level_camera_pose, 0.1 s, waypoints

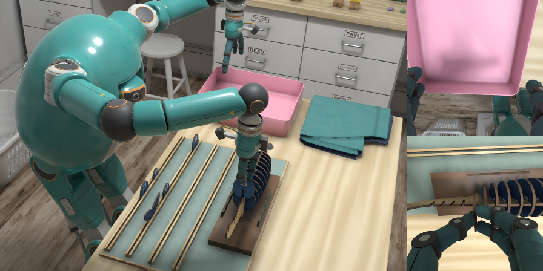R 137 893 1121, 0 100 4, 32 -4 95, 0, tips 0 -8 145, 12 8 146, -12 7 146. L 128 873 1728, 1 100 0, -34 0 -94, 126, tips 0 75 145, 12 -74 147, -12 -74 147. Base. Camera 1062, 2 57 82, 100 -4 0
R534723530500600504532496595000t500500500i500500500m500500500 L532718682501600500466500406126t500500500i500500500m500500500 B500500500

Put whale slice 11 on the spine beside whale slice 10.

R534727530501600504532496595000t500522487i500484492m500483491 L532718682502600500466501406126
